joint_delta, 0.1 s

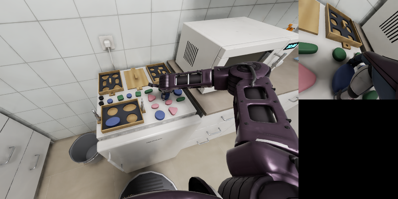R joints 93 40 -116 99 49 -73 107, 558 -191 20, 0 0 -100, 84 -55 -1, 67, tips 13 0 105, 20 80 106, 5 80 105, -8 34 52, -17 33 47. Torso joints 645. Base. Camera 128 -15 512, 63 -11 -77, -17 -99 0

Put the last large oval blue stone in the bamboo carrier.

R541513501542516519438485t501515500i499491500m500492500r500500500l500500499 B500500500
